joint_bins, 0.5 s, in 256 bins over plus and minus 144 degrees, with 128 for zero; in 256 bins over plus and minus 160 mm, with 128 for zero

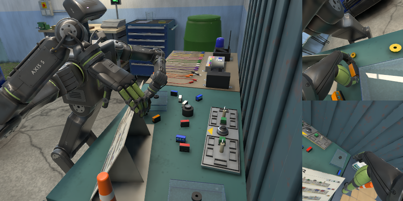R joints 109 82 -65 114 91 -98 32, 381 -382 376, 0 0 -100, 100 0 0, 96, tips 15 -12 123, 21 106 124, 4 106 125, -13 107 122, -28 104 102. L joints 60 54 -86 127 101 -77 -81, 221 146 26, 0 0 -100, 86 52 0, 39, tips 15 -20 124, 24 -74 125, 6 -74 125, -9 -40 61, -21 -40 55. Torso joints 464. Base. Camera 617 -826 660, -29 83 -48, 95 31 -5

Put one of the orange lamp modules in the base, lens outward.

128 128 128 128 128 128 128 255 128 128 128 128 128 128 128 128 128 128 128 128 128 128 128 128 128 128 128 128 128 128 123 127 147 132 129 117 130 128 117 130 128 128 130 128 128 129 128 128 128 128
